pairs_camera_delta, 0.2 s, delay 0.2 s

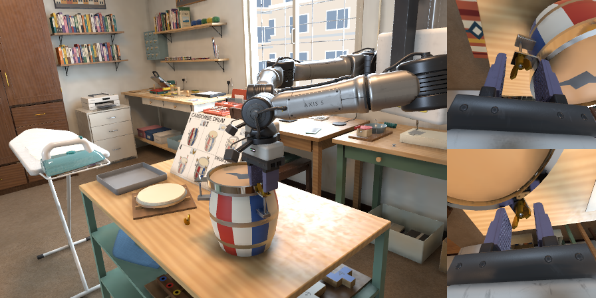R 116 19 988, 6 96 29, -60 -19 77, 34. L 95 79 794, 7 95 29, -54 -21 82, 41. Base. Camera 536, -7 -96 -29

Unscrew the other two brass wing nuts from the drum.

R: position x=+1 y=+2 z=+0 rotation rx=+1.9 ry=+27.6 rz=+8.2 grip=-34 | L: position x=+0 y=+1 z=+0 rotation rx=+1.9 ry=+28.0 rz=+8.5 grip=-40 | base forward=+0 left=+0 turn_left=+0.0
